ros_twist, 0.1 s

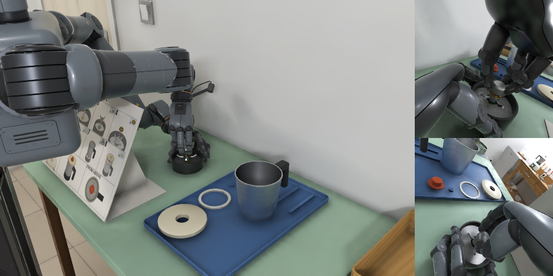R 419 143 67, 0 0 -100, -42 -91 0, 19, tips 17 32 122, 25 67 124, 6 68 124, -13 40 59. L 424 154 24, -27 -79 -55, -92 38 -10, 93, tips 16 10 123, 29 -102 125, 6 -96 126, -14 -43 56. Base. Camera 140 -845 618, 29 84 -45, 94 -35 -4

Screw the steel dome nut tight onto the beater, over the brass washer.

right_twist: {linear: {x: -0.008, y: -0.010, z: 0.000}, angular: {x: 0.00, y: 0.00, z: -0.48}}
right_gripper: {position: 0.004}
right_thumb: {thumb_x: 0.000, thumb_y: 0.000, thumb_z: 0.000}
right_index: {index_x: 0.000, index_y: 0.000, index_z: 0.000}
right_middle: {middle_x: 0.000, middle_y: 0.000, middle_z: 0.000}
right_ring: {ring_x: 0.000, ring_y: 0.000, ring_z: 0.000}
left_twist: {linear: {x: 0.000, y: 0.000, z: 0.000}, angular: {x: 0.00, y: 0.00, z: 0.00}}
left_gripper: {position: 0.078}
left_thumb: {thumb_x: 0.000, thumb_y: 0.000, thumb_z: 0.000}
left_index: {index_x: 0.000, index_y: 0.000, index_z: 0.000}
left_middle: {middle_x: 0.000, middle_y: 0.000, middle_z: 0.000}
left_ring: {ring_x: 0.000, ring_y: 0.000, ring_z: 0.000}
cmd_vel: {linear: {x: 0.000, y: 0.000}, angular: {z: 0.00}}
